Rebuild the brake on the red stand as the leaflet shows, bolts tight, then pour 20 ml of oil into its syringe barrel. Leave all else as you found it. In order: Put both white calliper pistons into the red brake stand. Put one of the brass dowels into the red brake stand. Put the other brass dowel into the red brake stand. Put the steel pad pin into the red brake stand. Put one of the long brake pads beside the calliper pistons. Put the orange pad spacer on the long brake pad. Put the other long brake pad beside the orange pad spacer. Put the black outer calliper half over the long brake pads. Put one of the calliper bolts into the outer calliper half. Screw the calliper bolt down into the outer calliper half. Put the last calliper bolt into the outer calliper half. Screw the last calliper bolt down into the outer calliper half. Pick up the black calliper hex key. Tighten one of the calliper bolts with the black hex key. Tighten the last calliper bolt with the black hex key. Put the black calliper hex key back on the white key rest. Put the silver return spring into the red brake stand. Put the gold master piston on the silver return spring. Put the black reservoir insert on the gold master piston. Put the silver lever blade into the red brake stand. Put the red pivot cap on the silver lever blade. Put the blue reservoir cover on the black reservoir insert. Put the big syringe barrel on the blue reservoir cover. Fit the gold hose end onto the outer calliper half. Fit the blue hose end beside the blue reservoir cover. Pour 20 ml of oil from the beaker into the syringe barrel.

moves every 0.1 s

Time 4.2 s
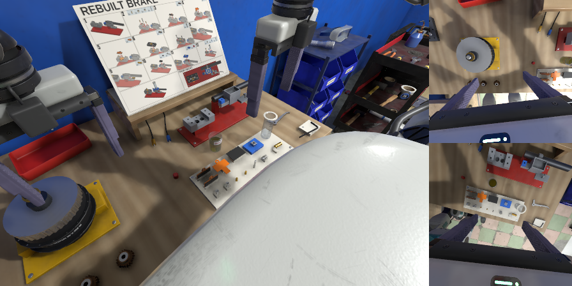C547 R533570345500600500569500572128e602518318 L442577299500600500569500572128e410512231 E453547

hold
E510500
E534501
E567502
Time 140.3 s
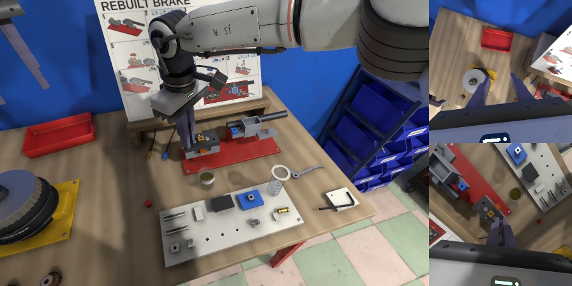C548 R484600336500600500446500416008e544514295 L415553325482597519571500570057e378512262 E500548

R500501500500554500500
R500501500500554500500e498498499
R500501500500554500500e499500500
R500501500500554500500e500501500
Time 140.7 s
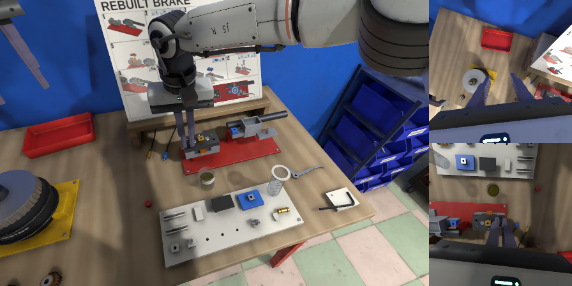C548 R484600336500600500402500482008e543513294 L415553325482597519571500570057e378512262 E500548

R500501500500554500500e501502501
R501501500500554500500
R501501500500553500500e499500500
R501501500500554500500e501502501
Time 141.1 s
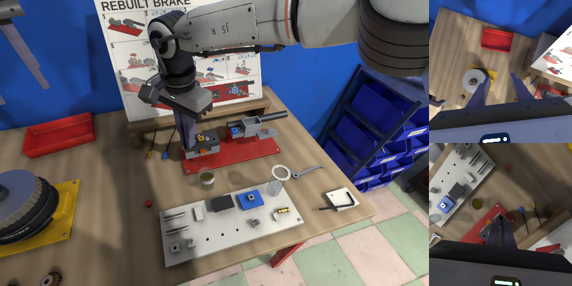C548 R484600336500600500426500567008e543513294 L415553325482597519571500570057e378512262 E500548

R501501500500554500500
R501501500500554500500e499503502
R501501500500550500500
R501501500500531500500
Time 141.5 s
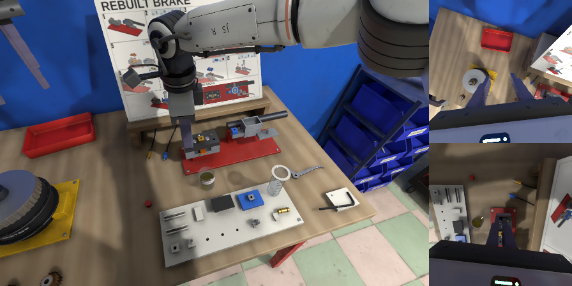C549 R484600336500600500492500600008e543513294 L415553325482597519571500570057e378512261 E500548

R501501500500511499500
hold
hold
R501501500500497500510
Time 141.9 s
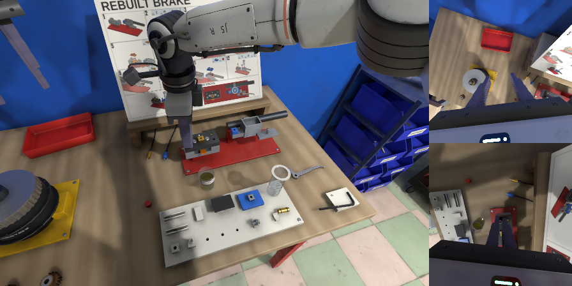C548 R484600336500600500496500600008e543513294 L415553325482597519571500570057e378512262 E500548

R501501500500491500508
R501500500500473500500
R501500500500455499500
R500500500500447500500
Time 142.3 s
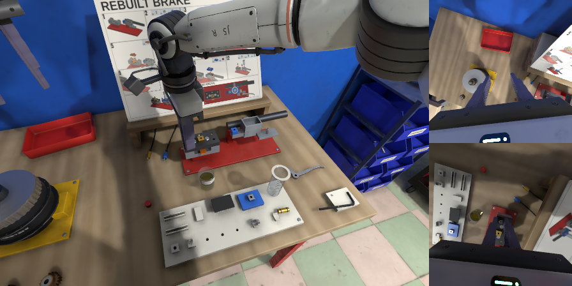C549 R484600336501600501459500591018e544514294 L415553325482597519571500570057e378512261 E500548

R500500500500447500500
R500500500500447500500
R499500500500446500500
R500499501500447500500
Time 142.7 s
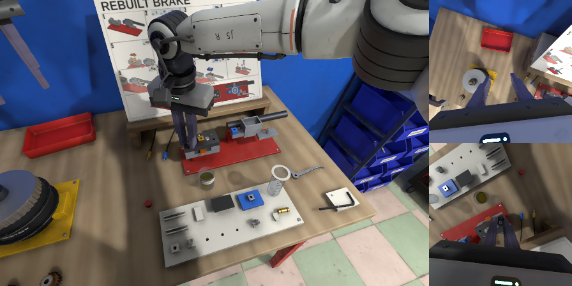C549 R484600336500600500403500523016e546518296 L415553325482597519571500570057e378512261 E500548

R500500501500447500500
R500500500500447500500
R500500500500447500500
R500500500500446500500
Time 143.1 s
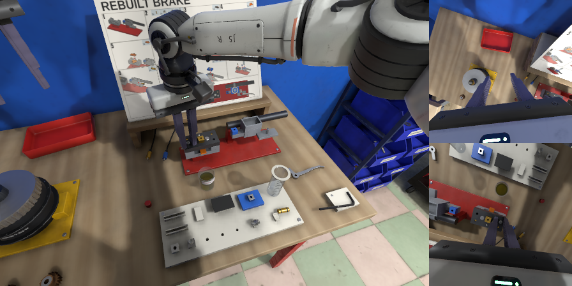C548 R484600336500600500416500446016e547521297 L415553325482597519571500570057e378512261 E500548

R500500500500446500500
R500500500500447500500
R500500500500447500500
R500500500500447500500
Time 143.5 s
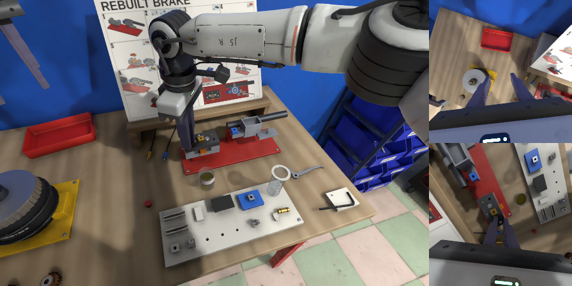C549 R484600336500600500481500402016e548523298 L415553325482597519571500570057e378512261 E500548

R500500500500447500500e501501500
R500500500500447500500
R499500500500446500500
R500501500500446500500
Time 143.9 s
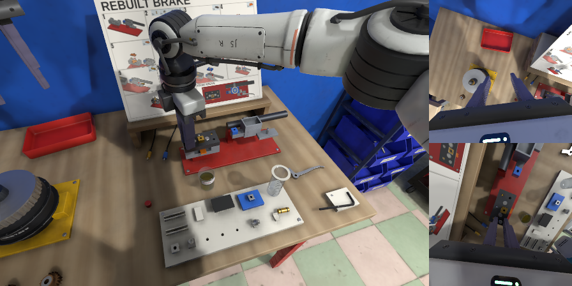C548 R484600336500600500558500418016e548525298 L415553325482597519571500570057e378512261 E500548

R500500500500447500500
R500500500500447500500
R500500499500447500500
R501500500500447500500
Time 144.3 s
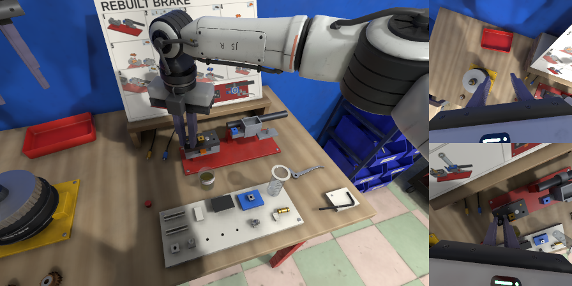C549 R484600336500600500597500475016e549527298 L415553325482597519571500570057e378512261 E500548

R500500500500450500500
R500500500500469499500
R500500500500489499500
hold
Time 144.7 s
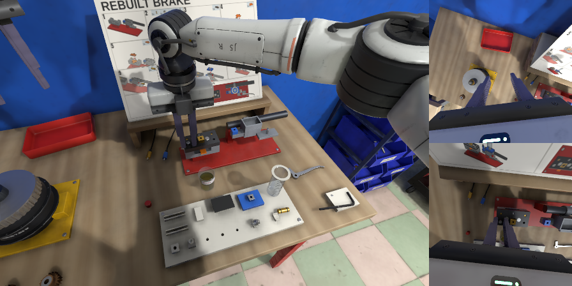C548 R484600336500600499597500523016e549528298 L415553325482597519571500570057e378512261 E500548

R500500500
R500500500500501500484
R500500500500503500500
R500500500500509500500
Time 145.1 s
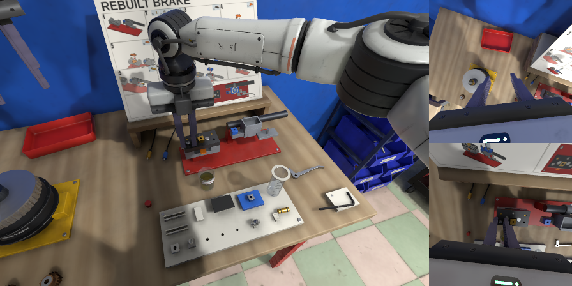C549 R484600336500600499598500519012e548528298 L415553325482597519571500570057e378512261 E500548

R500500500500527500500
R500500500500545500500
R500500500500552500500
R500500500500554500500e500493499
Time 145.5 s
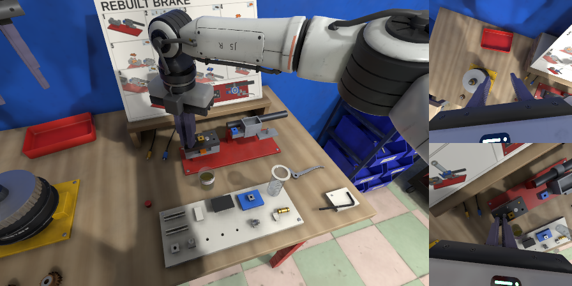C549 R484600336500600499594500465009e549527298 L415553325482597519571500570057e378512261 E500548

R500500500500554500500
R500500500500554500500
R501500500500554500500
R501500500500555500500
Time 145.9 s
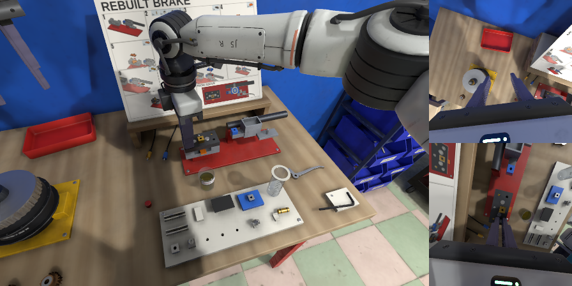C549 R484601336499600500528500404009e549525298 L415553325482597519571500570057e378512261 E500548

R501500500500555500500
R501500500500554500500
R501500500500554500500
R501500500500554500500e495492499
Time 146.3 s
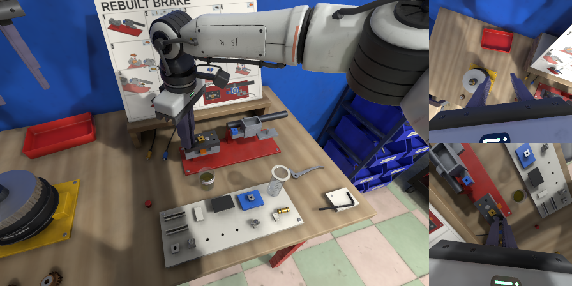C548 R484601336499600500449500414009e549523298 L415553325482597519571500570057e378512261 E500548

R501500500500554499500
R501500500500554499500
R501500500500554500500
R501500500500554500500
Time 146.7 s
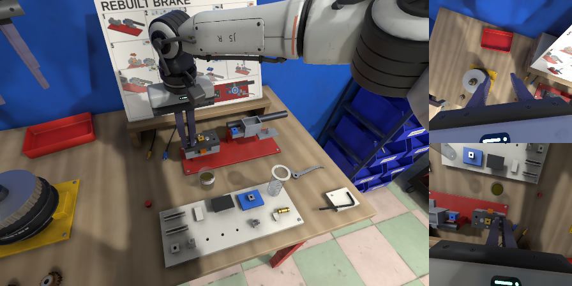C549 R484600336500600501402500479009e547520297 L415553325482597519571500570057e378512261 E500548

R501500500500555500500
R501500500500555500500
R501500500500554500500
R500500500500554500500
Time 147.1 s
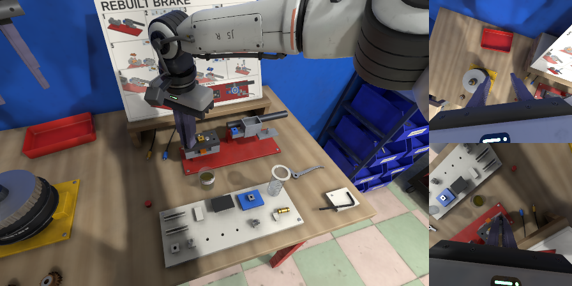C549 R484600336500600501418500557009e546517296 L415553325482597519571500570057e378512261 E500548

R500500500499554500500e493491496
R500500500499554500500
R501500500500554499500
R501500500500550499500
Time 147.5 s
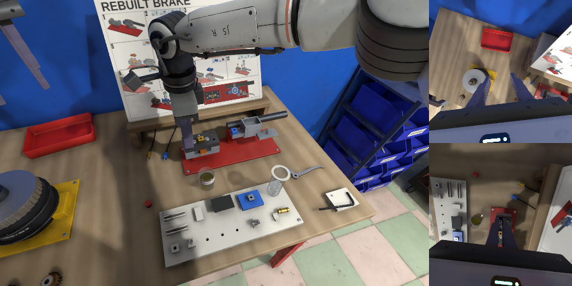C548 R484601336500600500485500599009e544514294 L415553325482597519571500570057e378512261 E500548

R500500500500532500500
hold
hold
hold
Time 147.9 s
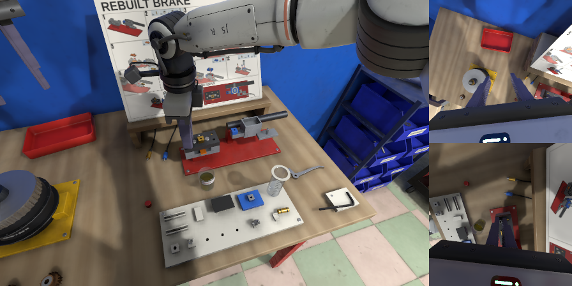C549 R484601336500600500504500600009e543513294 L415553325482597519571500570057e378512261 E500548

R500499500500497500510
R500500500500491500507
R500500500500473500500
R500500500500455500500
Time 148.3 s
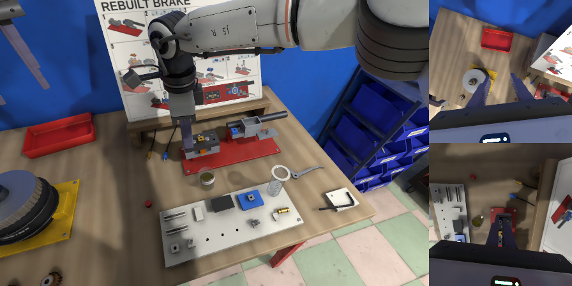C548 R484601336500600500484500599009e543514294 L415553325482597519571500570057e378512261 E500548

R500500500500447500500
R500500500500445500500
R500500500500445500500
R500500500500446500500
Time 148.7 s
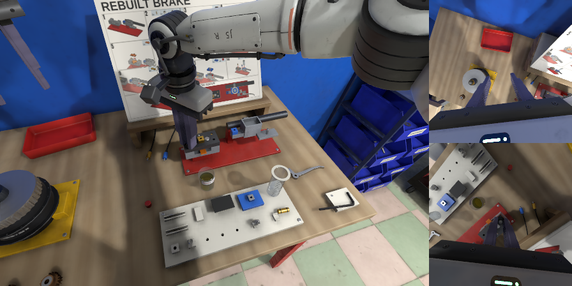C549 R484601336500600500417500556016e545517296 L415553325482597519571500570057e378512261 E500548

R500501500500446500500
R500501500501445500500
R500500500501445500500
R500500500500445500500
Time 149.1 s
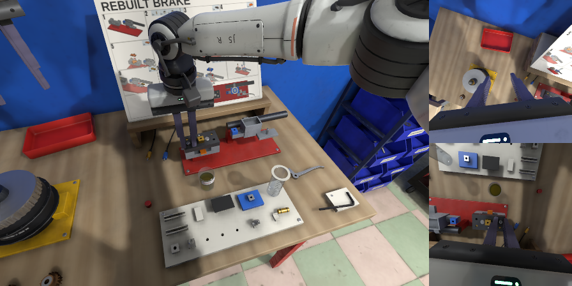C548 R484601336500600501406500467016e547520297 L415553325482597519571500570057e378512261 E500548

R500500500499445500500
R500500500500446500500
R500500500500446500500
R500500500500445500500
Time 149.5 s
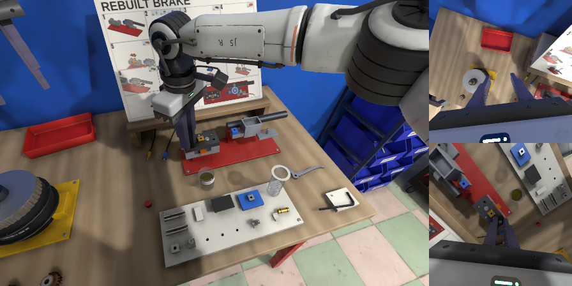C549 R484601336500600500451500413016e548523298 L415553325482597519571500570057e378512261 E500548

R500500500500445500500
R500500499500445500500e500503501
R500500500500445500500
R500500500500445500500
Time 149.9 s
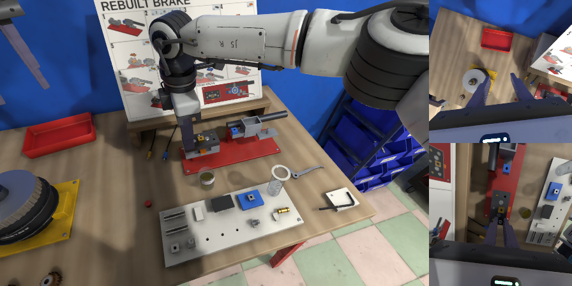C548 R484600336500600500541500409016e549525298 L415553325482597519571500570057e378512261 E500548

R500500500500446500500
R500500500500446500500
R500500500500445500500
R500500500500445500500
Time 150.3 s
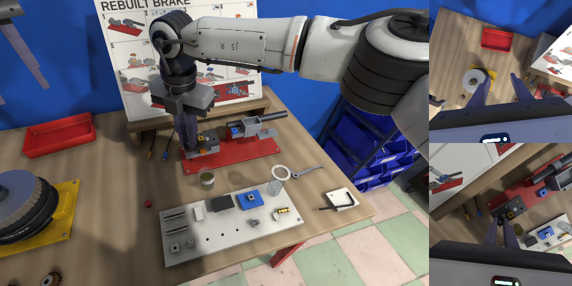C549 R484601336500600500595500468016e549527298 L415553325482597519571500570057e378512261 E500548

R500500500500445500500
R500501500500449500500
R500501500500468499500
hold
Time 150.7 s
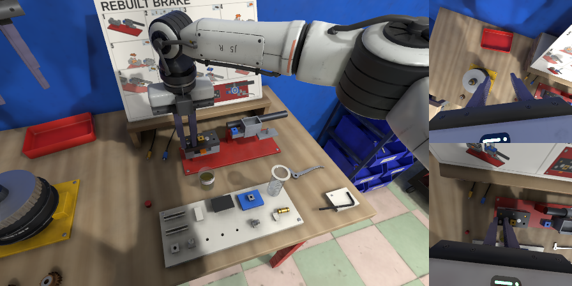C549 R484601336500600499596500527016e549529298 L415553325482597519571500570057e378512261 E500548

hold
hold
R500499500500503500484
R500500500500509500500
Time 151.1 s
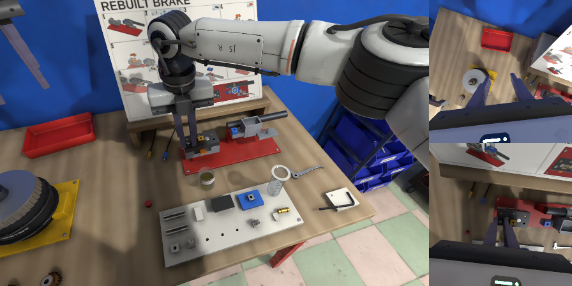C549 R484601336501600499597500524016e548529298 L415553325482597519571500570057e378512261 E500548

R500500500500527500500e501496499
R500500500500545500500
R500500500500553500500
R500500500500555500500
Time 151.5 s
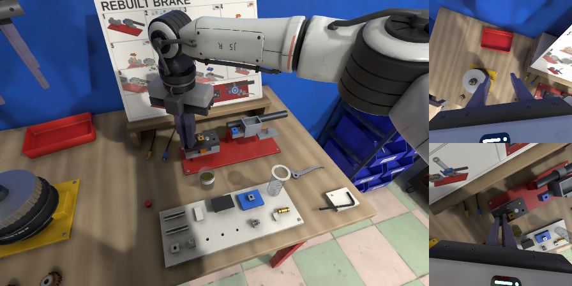C548 R484601336500600499591500458008e548527298 L415553325482597519571500570057e378512261 E500548

R500500500500555500500
R500500500500554500500
R501500500500554500500e501493499
R501500500500555500500
